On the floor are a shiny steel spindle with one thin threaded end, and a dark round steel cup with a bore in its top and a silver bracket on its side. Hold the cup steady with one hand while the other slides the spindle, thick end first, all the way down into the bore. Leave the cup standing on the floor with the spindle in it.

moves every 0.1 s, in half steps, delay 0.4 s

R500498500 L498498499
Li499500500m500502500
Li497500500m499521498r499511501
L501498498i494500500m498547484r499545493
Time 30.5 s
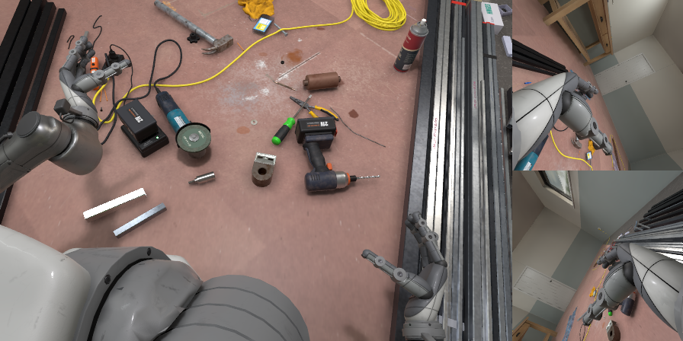C559 R567653308444488582582502557104t509490633i525612635m507613635r489613631e531629185 L423632403554483583582490444104t509510633i525388635m506387635r489387631e346653302

Li493500500m500557458r500563468
Lm501540455r501552444
Lm502516469r502523451
Lm501504488
R499498497 Lm500501493r500499492
Lt500498501i499501500m500500495
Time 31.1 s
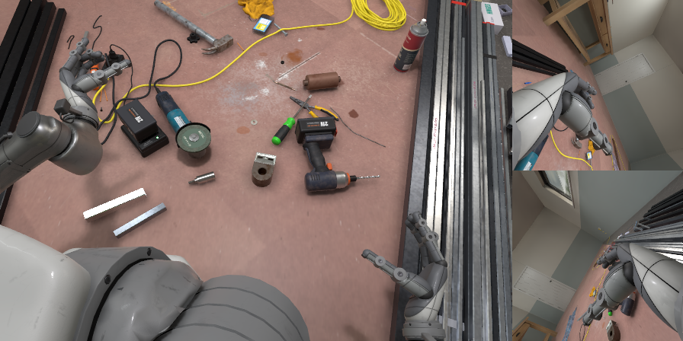C559 R567653308444488582582502557104t509490633i525612635m507613635r489613631e531629185 L423632403554483583583491444077t509510633i518388634m505446605r487446610e346653302

R495498507 L503500497497504507500t501494501i500504501
R489500517499498497500 L511502494493508521500t502491501i500506501
R481500529496496494500 L517506490490516535500t502490500i500507499
R474502541495496491500 L523510486488522549500i500504499
R469504548493496491500 L526512485488528560500i500503498
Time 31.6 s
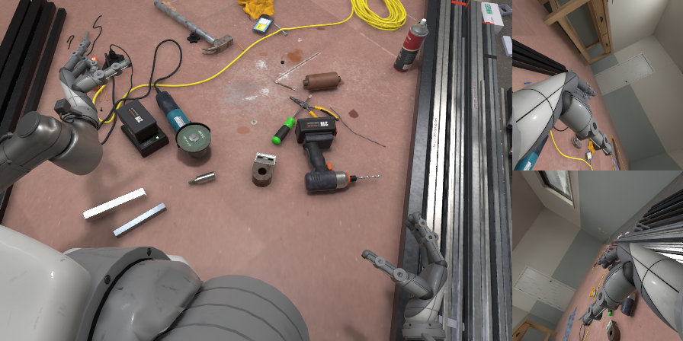C559 R567653308444488582582502557104t509490633i525612635m507613635r489613631e531630185 L423632403554484582582491444070t509509633i516392635m506453581r489456572e345652302

R467504553492494488500 L528514486488534564500t501498499i500505499
R466504555491492485500 L528516486491538568500t501495500i500508500
R468506556489492485500 L527518487496542568500t502491500i500510500
R474504548492492488500 L519514491499536556500t502490500i500510500
R481502531495494491500 L516510492499526539500t502489500i500510500e478408564
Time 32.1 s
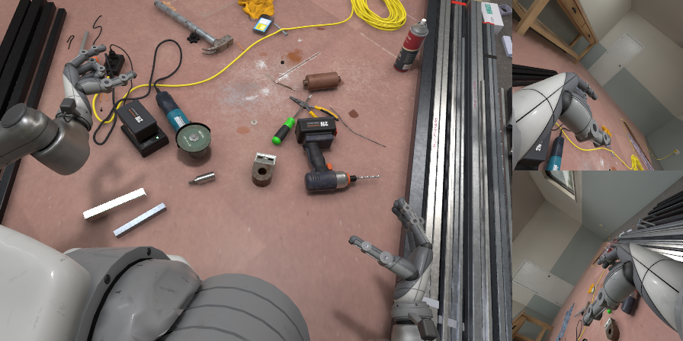C559 R561654318440496580580499560104t509490633i525612635m507613635r489613631e534633191 L430636399568517571569517429054t511498634i517402636m507453581r489456571e332639314

R487502521496496494500 L516506494500522526500t502490500i500505500e493380586
R488500519496496494500 L511506494502518522500t502491500i500505500e509348603
R490500520496498494500 L509508495502516522500t500499500i500505499m500500499e535328608
R487502521496496494500 L508506497501518524500t499504500i499501500e569312605
R480504533495494491500 L513510495504530536500t500501500i500501500e595312589
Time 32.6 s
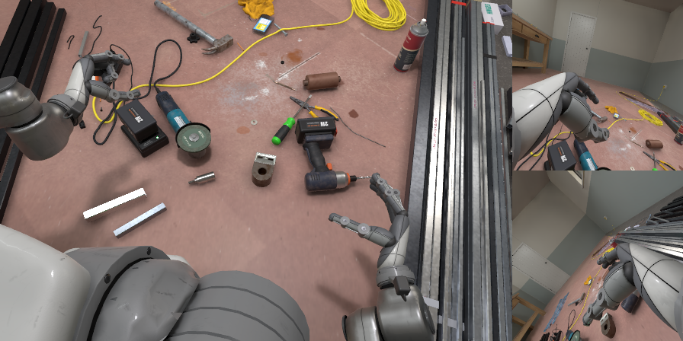C559 R554656330435508576576495565104t509490633i525612635m507613635r489613631e539635197 L436642396569553549530541414033t513484634i517417636m507453581r489456571e324612334

R471506549493490486500 L521518491511542552500t501496500m500500501e606336568
R468508556490488483500 L524524490515550558500t501489499i501510499m500500499r500500499e593380541
R468510556490488483500 L524526488518552555500t500499500i500501500m500500501r501500500e569418522
R468510556490488483500 L525528487520554550500t500499500i499500500e563442515
R467510558490486483500 L528528486524558547500t499502500i499495500e562454513
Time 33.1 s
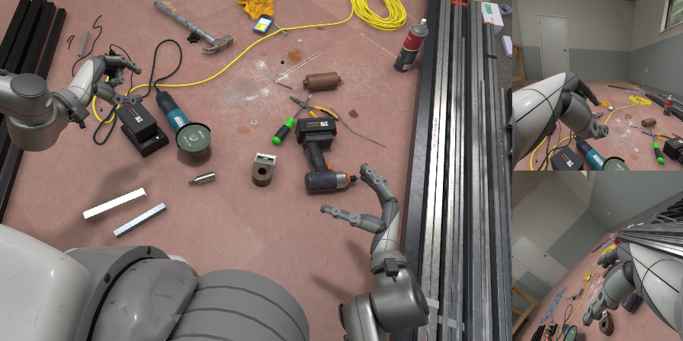C559 R549658338433516572572493569104t509490633i525612635m507613635r489613631e545636204 L439646394562568538499550413028t513481634i516421635m507453580r489456571e343567358

R466512555490486483500 L526530485527560544500e554468510
R466512555492486484500 L524530484530560538500r499500500
R468514556492486484500 L524532484532560533500
R468514556492484482500 L522534483533562529500
R466514555492484482500 L521536485535564525500
